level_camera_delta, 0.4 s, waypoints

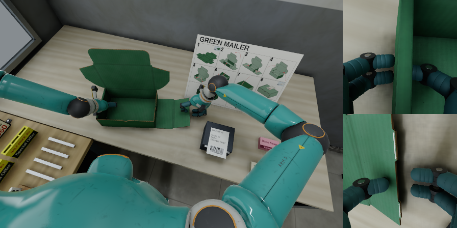R 94 689 375, -34 94 2, 94 34 -4, 25, tips 0 -22 130, 12 21 130, -12 20 131. L -307 691 423, 6 82 57, 100 -5 -3, 7, tips 0 11 128, 12 -13 130, -12 -14 130. Base. Camera 706, 1 88 47, 100 -1 0

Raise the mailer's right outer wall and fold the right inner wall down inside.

R473501501500500513501t500500500i500500500m500500500 L498516502504499502497t500499500i500501500m500503499 B500500500
